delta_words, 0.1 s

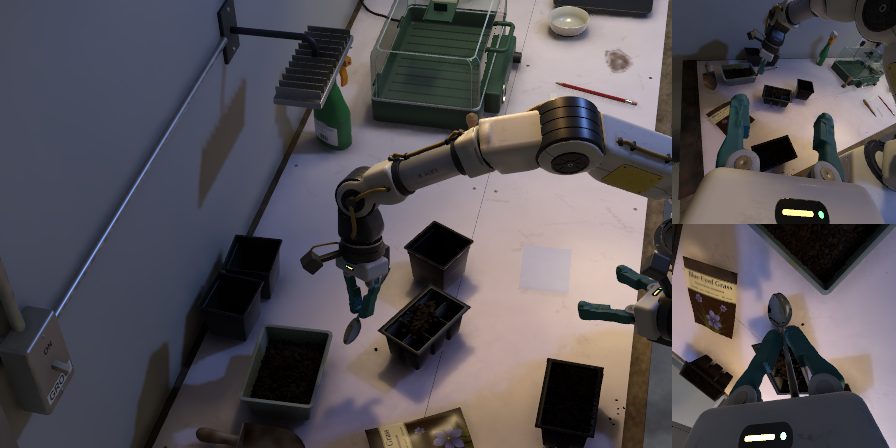R -37 1254 1182, -5 95 -30, -66 20 72, 4. L 283 1042 989, -70 29 66, 69 3 72, 72. Camera 1378, -4 67 74, 100 6 0

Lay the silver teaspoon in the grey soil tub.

R left 38 down 9 near 14 tipnear 2 ccw 2 tipleft 10 close 4 L right 0 tipaway 0
